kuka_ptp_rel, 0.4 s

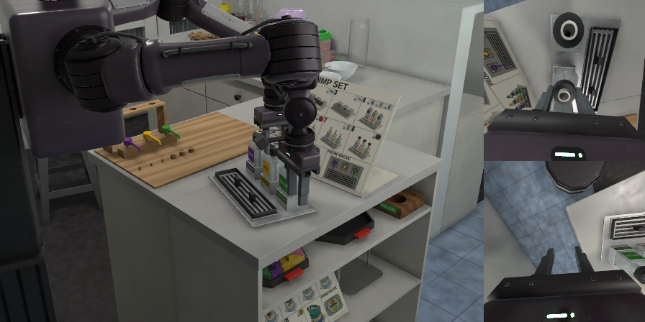R joints 100 32 -118 96 -66 6 155, 491 -157 159, 0 0 -100, 4 100 0, 40. L joints 97 13 -128 63 -60 22 -130, 598 141 135, 0 0 -100, -100 6 0, 42. Torso joints 819. Base. Camera -101 -1121 783, 39 82 -43, 90 -43 -1

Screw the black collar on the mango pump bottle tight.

L: PTP_REL {A1 1.98, A2 -1.36, A3 -4.35, A4 1.33, A5 3.66, A6 2.34, A7 -15.59}
L: GRIP(31.7)
